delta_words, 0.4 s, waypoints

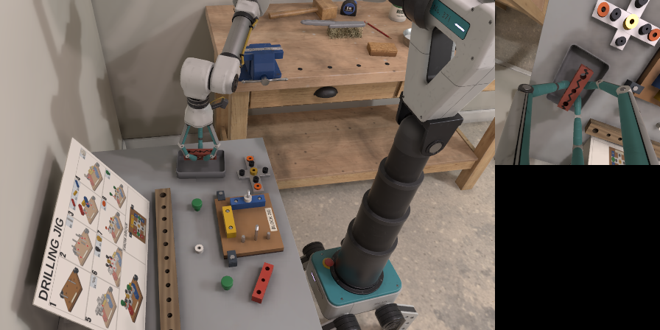R -98 884 895, -1 100 2, 5 2 -100, 27, tips 0 -24 199, 15 9 198, -15 9 198. Camera 944, 4 72 70, 100 -5 0

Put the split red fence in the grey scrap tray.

R down 4 tipaway 0 close 15t500512497i498492498m502493498
